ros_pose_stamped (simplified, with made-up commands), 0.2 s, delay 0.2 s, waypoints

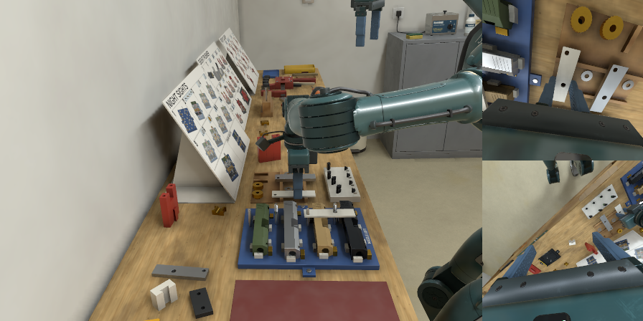R 399 -119 342, 0 0 -100, 0 100 0, 110. L 457 185 21, 1 0 -100, 46 -89 0, 27. Base. Camera 66 1006 510, 51 -76 -41, -84 -54 -6
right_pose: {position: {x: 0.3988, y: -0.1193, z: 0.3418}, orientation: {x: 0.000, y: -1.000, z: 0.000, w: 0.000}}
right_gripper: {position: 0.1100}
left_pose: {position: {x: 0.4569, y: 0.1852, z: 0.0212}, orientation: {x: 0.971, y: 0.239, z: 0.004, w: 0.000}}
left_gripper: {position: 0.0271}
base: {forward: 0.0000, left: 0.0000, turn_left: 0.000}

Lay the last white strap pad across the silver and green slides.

right_pose: {position: {x: 0.3987, y: -0.1193, z: 0.3419}, orientation: {x: 0.000, y: -1.000, z: 0.000, w: 0.000}}
left_pose: {position: {x: 0.4569, y: 0.1852, z: 0.0412}, orientation: {x: 0.971, y: 0.239, z: 0.000, w: 0.003}}
left_gripper: {position: 0.0000}
base: {forward: -0.0001, left: -0.0001, turn_left: 0.000}
